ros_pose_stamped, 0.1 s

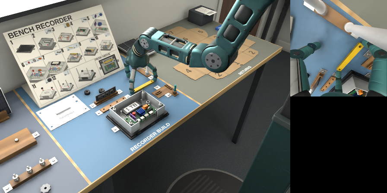R 496 71 816, 0 0 -100, -100 -2 0, 123, tips 0 -61 152, 66 38 152, -63 36 152. Base. Camera -182 643 1486, 56 -51 -65, -67 -74 1
pose: {position: {x: 0.4960, y: 0.0708, z: 0.8160}, orientation: {x: -0.713, y: 0.701, z: 0.001, w: 0.002}}
gripper: {position: 0.1232}
thumb: {thumb_x: 0.0000, thumb_y: -0.0610, thumb_z: 0.1522}
index: {index_x: 0.0657, index_y: 0.0379, index_z: 0.1516}
middle: {middle_x: -0.0631, middle_y: 0.0364, middle_z: 0.1518}
base: {forward: 0.0000, left: 0.0000, turn_left: 0.000}

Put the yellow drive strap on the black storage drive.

pose: {position: {x: 0.4967, y: 0.0701, z: 0.8180}, orientation: {x: -0.713, y: 0.701, z: 0.001, w: 0.002}}
gripper: {position: 0.1085}
thumb: {thumb_x: 0.0000, thumb_y: -0.0607, thumb_z: 0.1529}
index: {index_x: 0.0613, index_y: 0.0355, index_z: 0.1525}
middle: {middle_x: -0.0583, middle_y: 0.0335, middle_z: 0.1529}
base: {forward: -0.0002, left: 0.0000, turn_left: 0.000}
